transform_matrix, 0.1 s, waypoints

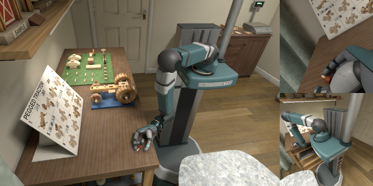R 360 -409 852, 90 -32 -29, -34 -94 -2, 18, tips 15 25 124, 15 71 126, 6 44 74. Base. Camera 855 -536 1560, -79 17 -59, 18 98 4
matrix: 0.271 -0.337 0.902 0.360 -0.114 -0.941 -0.318 -0.409 0.956 -0.017 -0.293 0.852; gripper: 0.018; thumb: 0.015 0.025 0.124; index: 0.015 0.071 0.126; middle: 0.006 0.044 0.074
base: 0.000 0.000 0.000

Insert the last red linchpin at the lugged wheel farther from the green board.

matrix: 0.270 -0.336 0.902 0.365 -0.115 -0.942 -0.317 -0.405 0.956 -0.018 -0.292 0.852; thumb: 0.015 0.024 0.124
